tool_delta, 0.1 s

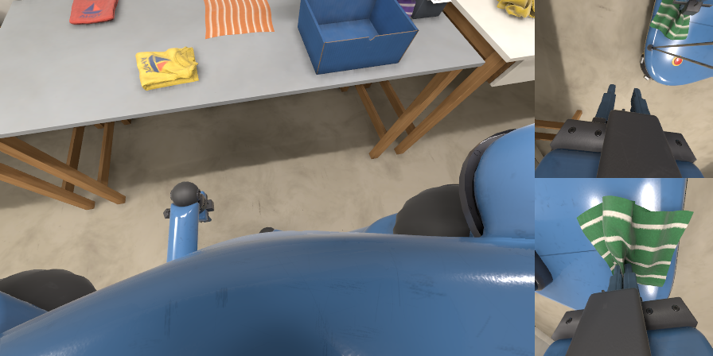R 12 1072 71, 5 97 -24, -20 24 95, 6. L -227 794 199, 0 100 0, 17 0 -99, 30. Base. Camera 1369, 0 92 40, 100 0 0

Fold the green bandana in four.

R500500498500500500499 B500500500
